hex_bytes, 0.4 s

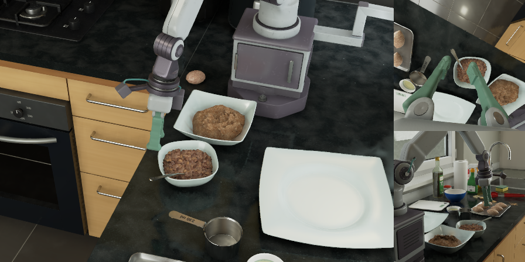R -69 824 978, -13 98 -12, 8 13 99, 36. Camera 986, 2 64 77, 100 -2 0

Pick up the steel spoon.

7B077C991865802457A2C
